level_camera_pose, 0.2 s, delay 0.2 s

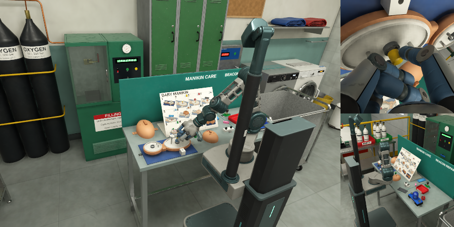R 87 765 1104, -60 79 15, -76 -62 21, 0, tips 0 21 129, 17 0 161, 0 -19 96, -17 0 161. Base. Camera 836, 2 47 88, 100 -5 0
R522691526440579515424438521000t500500500i500500500m500500500r500500500 B500500500

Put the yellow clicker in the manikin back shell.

R521693526440579516424438520000t500508492i484500493m500495502r516500493
